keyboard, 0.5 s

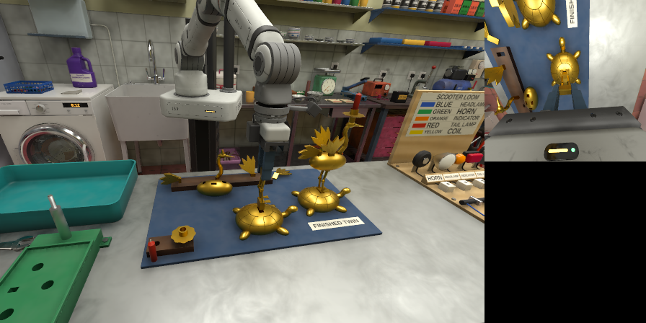R 62 250 448, -1 100 0, 19 0 -98, 23. Camera 408, 2 45 89, 100 -5 0

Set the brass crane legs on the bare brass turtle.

> d1 f13 x23
